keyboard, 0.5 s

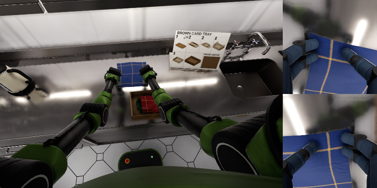R 34 882 599, 0 100 0, -3 0 -100, 36, tips 0 -27 145, 12 26 147, -12 26 147. L -191 882 583, 0 100 1, -22 -1 97, 36, tips 0 27 145, 12 -26 147, -12 -26 147. Base. Camera 900, 0 88 48, 100 0 0

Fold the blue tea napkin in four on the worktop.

R> d1 f2 L> f3 x1
